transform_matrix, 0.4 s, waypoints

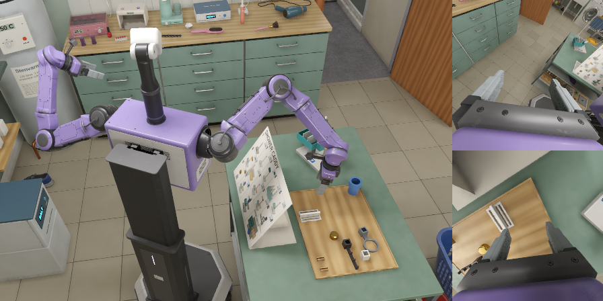R 272 -590 117, -3 17 -98, 98 19 0, 73. L 316 452 419, 61 -50 -62, -57 -82 10, 94. Base. Camera -881 -658 1419, 65 28 -70, 36 -93 -3
right matrix: -0.190 0.981 -0.029 0.272 0.966 0.192 0.173 -0.590 0.175 0.005 -0.985 0.117; gripper: 0.073
left matrix: 0.554 -0.566 0.610 0.316 -0.288 -0.818 -0.498 0.452 0.781 0.100 -0.616 0.419; gripper: 0.094
base: 0.000 0.000 0.000

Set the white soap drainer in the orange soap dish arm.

right matrix: -0.473 0.877 -0.081 0.187 0.864 0.480 0.152 -0.591 0.172 0.002 -0.985 0.077
left matrix: 0.554 -0.566 0.610 0.316 -0.287 -0.818 -0.498 0.452 0.781 0.101 -0.616 0.419
